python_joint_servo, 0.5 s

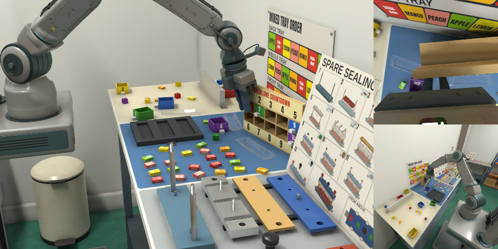R joints 34 45 24 87 -14 39 -24, 668 -167 85, 26 7 -96, 27 -96 1, 14. Torso joints 505. Base. Camera 205 -1472 558, 20 91 -36, 97 -22 -3
arm.servo_j([0.598, 0.779, 0.426, 1.514, -0.242, 0.676, -0.418])
arm.gripper.move(0.014)
torso.move(0.505)
base.move(0.000, 0.000, 0.000)

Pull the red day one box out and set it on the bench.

arm.servo_j([0.613, 0.773, 0.435, 1.531, -0.235, 0.667, -0.428])
arm.gripper.move(0.006)
